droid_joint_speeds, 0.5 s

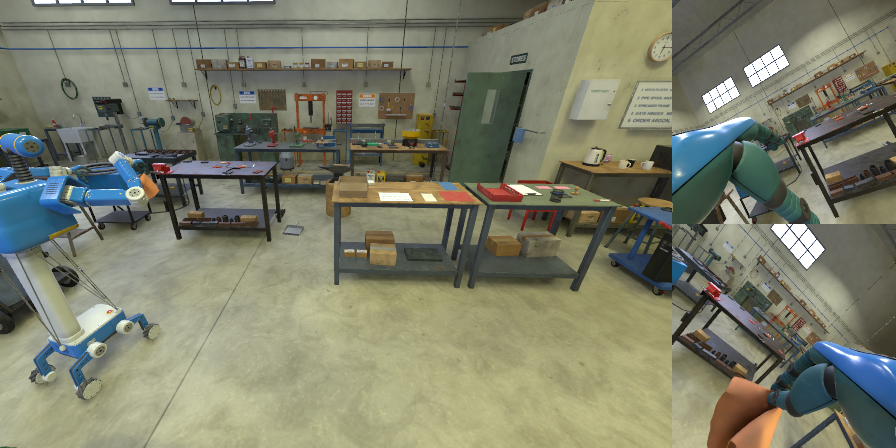R joints 46 69 -8 128 55 -85 46, 557 -241 459, 40 4 -91, 91 8 41, 0, tips 19 38 125, 22 53 126, 8 48 124. L joints 35 98 -33 129 23 -57 104, 596 360 383, 64 -3 -77, -71 -41 -57, 96, tips 15 12 123, 21 -106 124, 4 -106 125. Torso joints 671. Base. Camera -976 -2038 988, 87 23 -43, 25 -97 0

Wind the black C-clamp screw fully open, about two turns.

[-0.01, 0.01, 0.01, 0.01, 0.01, 0.00, 0.01, 1.00, 0.000, 0.000, 0.000, 0.000, 0.000, 0.000, 0.000, 0.000, 0.000, -0.01, 0.02, 0.01, 0.01, 0.00, 0.00, 0.01, 0.00, 0.000, 0.000, 0.000, 0.000, 0.000, 0.000, 0.000, 0.000, 0.000, 0.000, 0.327, 0.042, -0.087]
